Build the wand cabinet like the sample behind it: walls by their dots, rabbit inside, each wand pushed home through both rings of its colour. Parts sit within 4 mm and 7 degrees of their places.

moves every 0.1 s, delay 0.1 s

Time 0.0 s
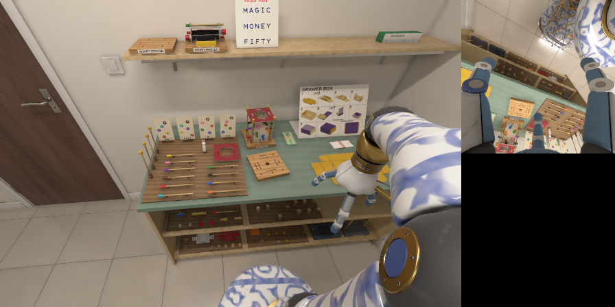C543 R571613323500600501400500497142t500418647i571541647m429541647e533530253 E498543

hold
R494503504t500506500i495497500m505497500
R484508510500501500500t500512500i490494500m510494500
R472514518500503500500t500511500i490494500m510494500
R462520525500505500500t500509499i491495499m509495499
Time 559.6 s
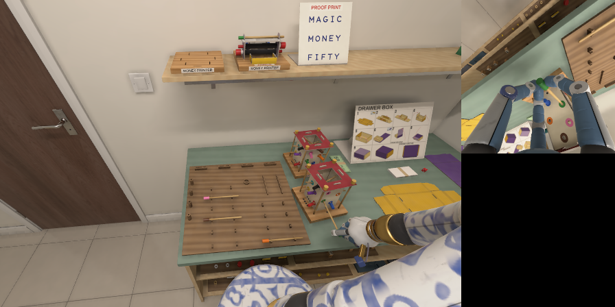C543 R596666326490592538448462577006t500495646i518510645m494504646e574540268 E498543

R500500507
R499500507
R499500507
R500499507
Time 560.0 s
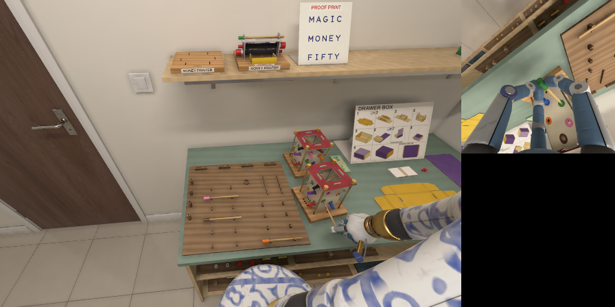C543 R595666329490592538448462577006t500495646i518510645m494504646e574541269 E498543

R500500507499499499500
R500500507
R499500508500500500500
R499500507
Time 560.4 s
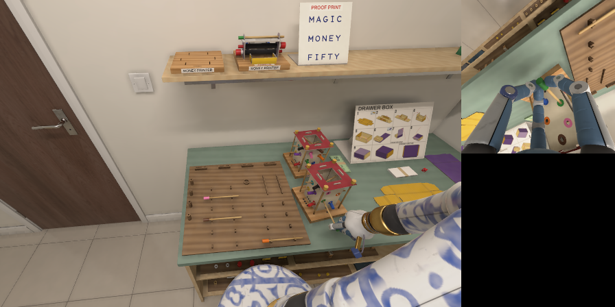C544 R595666332490592537447463577006t500495646i518510645m494504646e574541271 E498543

R500500507
R500500507
R499500507
R499500507
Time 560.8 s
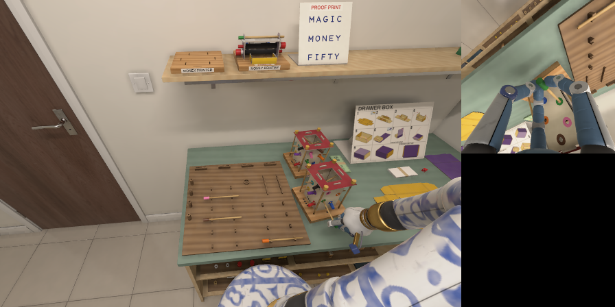C543 R595666335490592538447463577006t500495646i518510645m494504646e574541273 E498543

R500500508
R500500507
R499500507
R499499507
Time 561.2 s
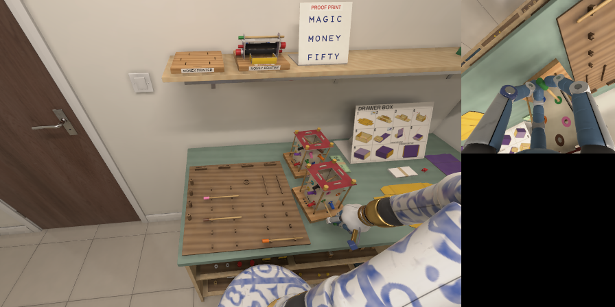C543 R595666337490592538447463577006t500495646i518510645m494504646e574542275 E498543

R500499508
R500500507
R499500507
R499500507
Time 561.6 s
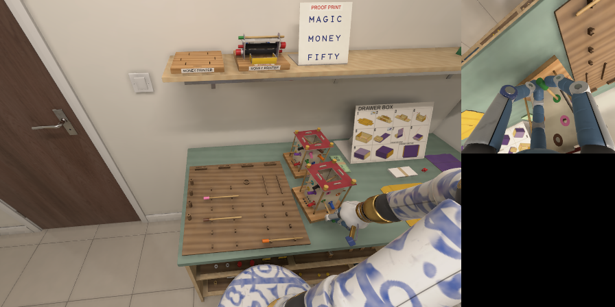C543 R595666340490592538447463577006t500495646i518510645m494504646e574542276 E498543

R500500507
R500500507
R499500507
R499500507
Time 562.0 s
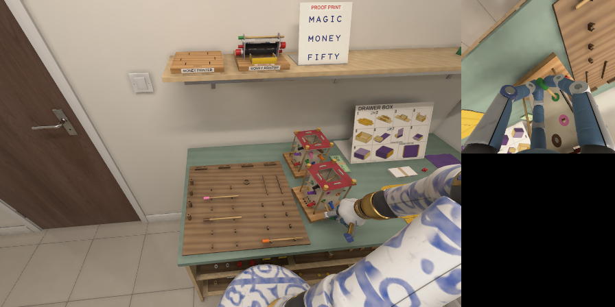C543 R594665343490592538447463577006t500495646i518510645m494504646e574543278 E498543

R500500507
R499500507
R499500507
R500500507
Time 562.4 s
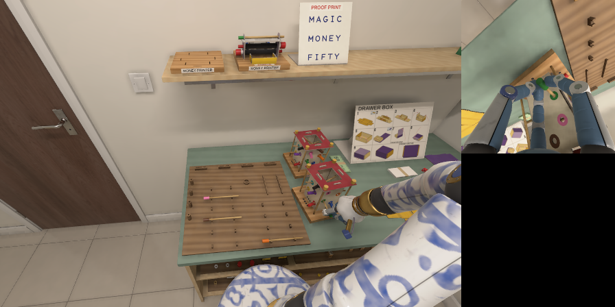C543 R594666346490592538447463577006t500495646i518510645m494504646e575543280 E498543

R500500507
R500500506
hold
hold
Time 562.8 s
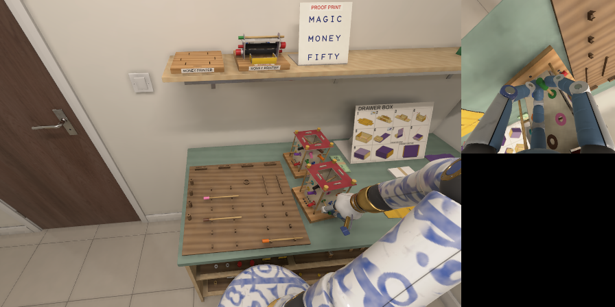C543 R594666348490592538447463577006t500495646i518510645m494504646e575544281 E498543

hold
R500500498t500507497i493496497m508495496
R501500496t500499500i499500500m501500500
Ri501500500m499500500
Rt500498499i501500499m499501499
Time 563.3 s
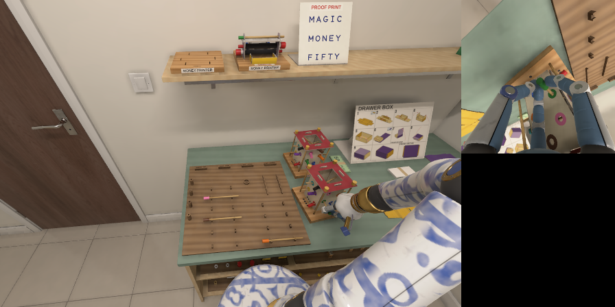C544 R594666347490592538447463577008t500494647i519511646m494505647e575544280 E498543

Rt500498499i501501499m498501499
Rt500498500i502501500
Rt500487500i508505500m491505500
Rt500487500i508505501m490505501
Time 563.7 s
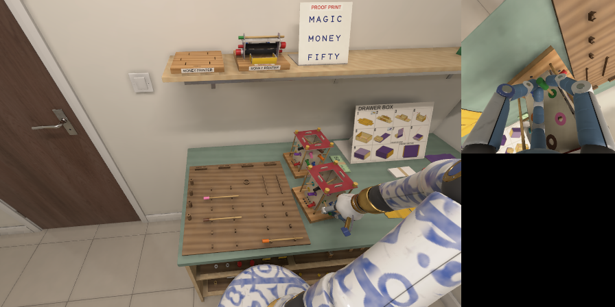C544 R594666347490592538447463577013t500491646i521512646m491506646e575544280 E498543

Rt500490500i505503501
R500501498501500500500i500501500
R501502489507500501500i498499500
R501504479513501501500i496498500
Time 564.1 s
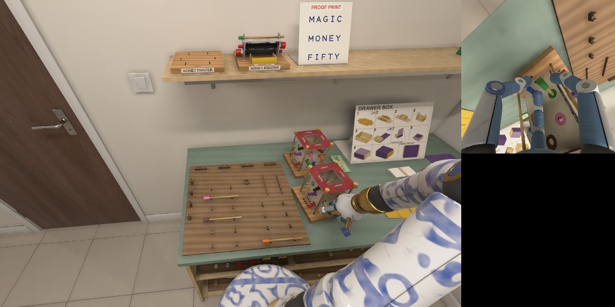C544 R594666346490591539447462576033t500479647i527515646m482510647e577544277 E498543

R500504475516501501500i496498501
R496504478516501501500i496498500
R490504485515501502500i496498500
R488504493513501501500i496497500
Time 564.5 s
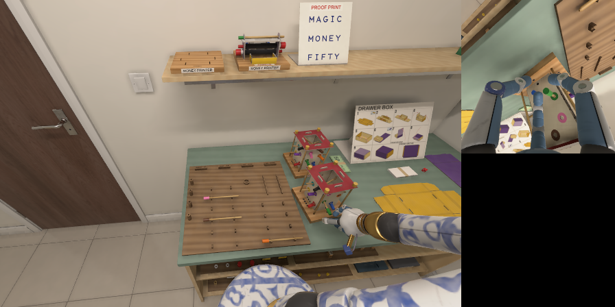C544 R593668337489581558449445567030t500479647i523513647m482511647e594555248 E498543

R490502502508500501500i496498500
R495501507504500501500
R498501509501500500500
R499500509
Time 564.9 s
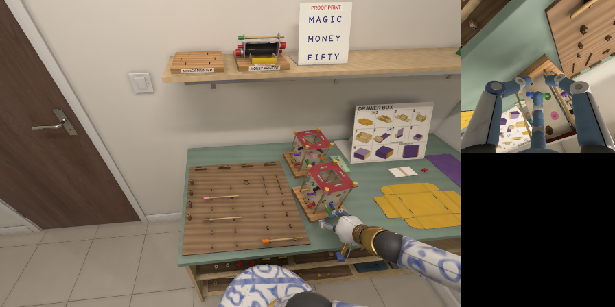C544 R590669338489574566450438561026t500479647i518511647m483509646e601564240 E498543

R499500508m498502501
R499500508m496503501
R500500508m496504502
R499500508m495505502
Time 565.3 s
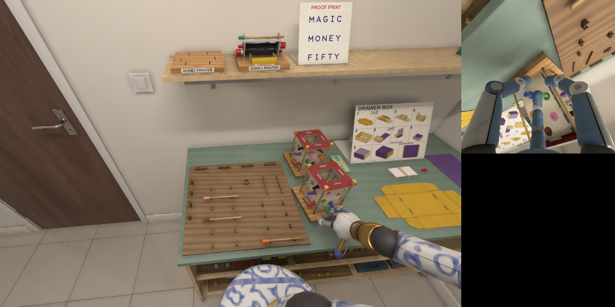C543 R589669341489574566450438561024t500479647i518511647m485508645e601565243 E498543

R499501508m495506503
R500501508m494506503
hold
R500500502m494505502
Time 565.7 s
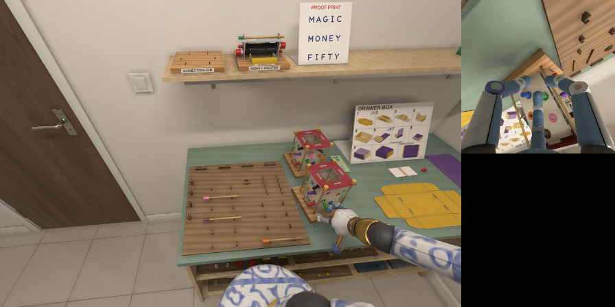C543 R589669344489574566450438561025t500479647i518511647m483510646e602565246 E498543

Rm495505502
hold
hold
Rm497503501
